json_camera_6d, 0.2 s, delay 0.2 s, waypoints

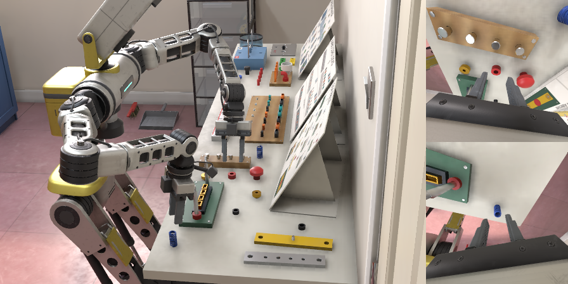R -99 194 1619, -11 91 39, 35 40 -85, 37. L 64 52 1959, -1 100 9, 98 3 -17, 42. Base. Camera 986, -5 -89 -45
{"right": {"position": [-0.099, 0.194, 1.619], "rotation": [0.930, -0.045, 0.365, 0.351, 0.403, -0.845], "gripper": 0.037}, "left": {"position": [0.064, 0.052, 1.959], "rotation": [0.174, -0.083, 0.981, 0.985, 0.029, -0.172], "gripper": 0.042}, "base": [0.000, 0.000, 0.000]}

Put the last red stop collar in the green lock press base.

{"right": {"position": [-0.103, 0.199, 1.621], "rotation": [0.929, -0.048, 0.367, 0.354, 0.402, -0.844], "gripper": 0.037}, "left": {"position": [0.064, 0.052, 1.959], "rotation": [0.172, -0.096, 0.980, 0.985, 0.029, -0.170], "gripper": 0.042}, "base": [0.000, 0.000, 0.000]}
